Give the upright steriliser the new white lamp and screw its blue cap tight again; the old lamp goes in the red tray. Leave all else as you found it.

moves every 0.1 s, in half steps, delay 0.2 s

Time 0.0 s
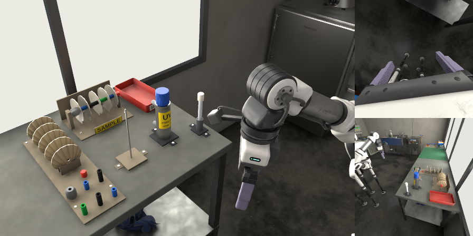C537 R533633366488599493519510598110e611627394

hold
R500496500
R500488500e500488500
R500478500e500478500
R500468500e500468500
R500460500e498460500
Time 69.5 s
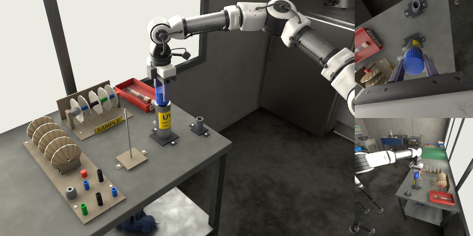C537 R486655484500600501553501415044e576591496

hold
hold
hold
R500498500500492500500
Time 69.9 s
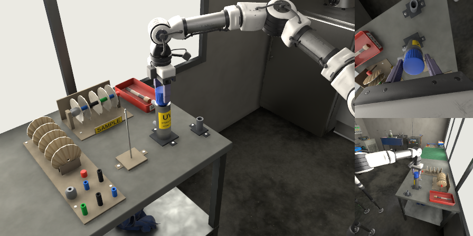C537 R486655484500600500549500413055e576591496

R500500500500454500500
R500500500500412500500
R500500500500392502500
R500500500500390502500
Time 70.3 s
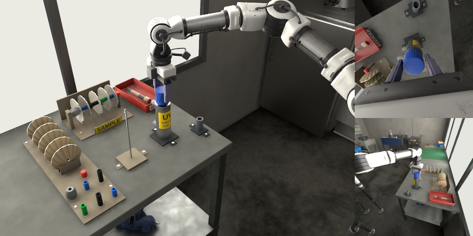C537 R486655484500600500560500420055e576591496

R500500500500390502500
R500500500502388500500
R500500500502388502500
R500500500500388502500
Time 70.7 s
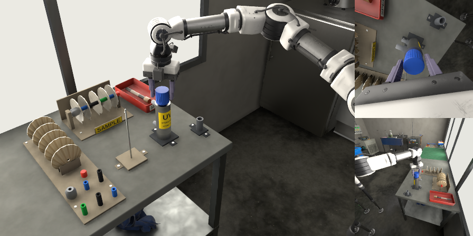C537 R486655484500600500599500487055e576595498

R500500500500388500500
R498500500500388500500
R500500500500390502500
R500500500500390502500
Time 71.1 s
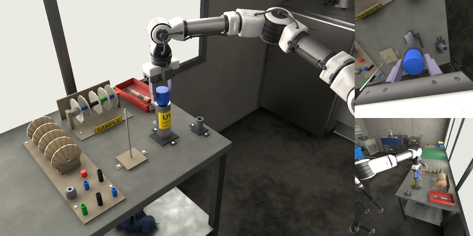C537 R486655484500600500577500564055e576598499

R500500500500388502500
R500500500500388502500
R500500502502388502500
R500500500502388502500
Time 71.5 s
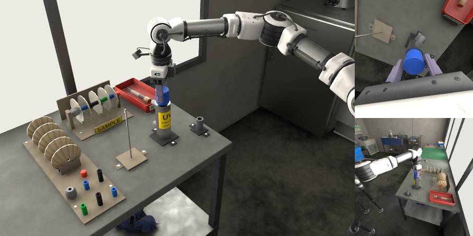C537 R486655484500600500506500600055e576601499

R500500498500388500500
R500500500500390500500
R500500500500390500500
R500500500500388502500
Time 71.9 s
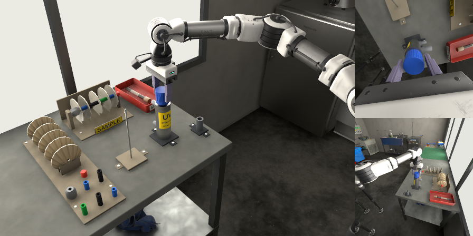C537 R486655484500600500438500579055e576603500

R500500500500388502500
R500500500500396502500
R500500500500434500500
hold
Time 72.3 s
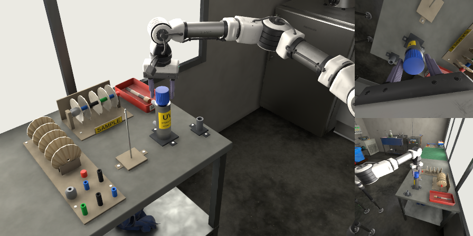C537 R486655484500600500400500499055e576605500

hold
R500500500500500500460
R500500500500500500460
R500500500500500500460
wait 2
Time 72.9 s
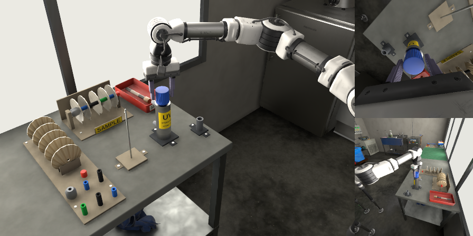C537 R486655484500600500405500470055e575606500

R500500500500500500460
R500500500500508500490
R500500500500546500490
R500502500500586500490
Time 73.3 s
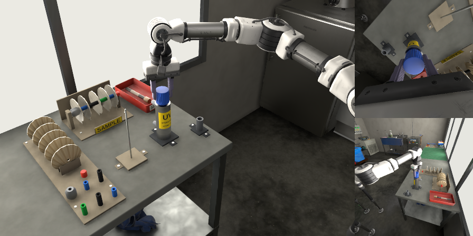C537 R486655484500600500405500470044e575606500

R500502500500606498500
R500502500500612498500
R500502500500612498500
R500502500498612498500
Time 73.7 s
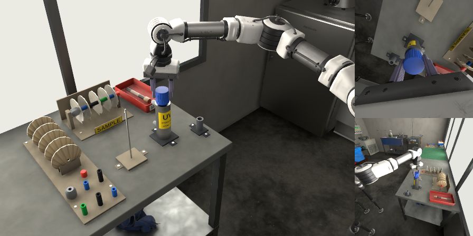C537 R486655484500600500402500521044e576605500

R500502500498612498500
R500502500498612498500
R500502500498612498500
R500502500496612498500e496496498
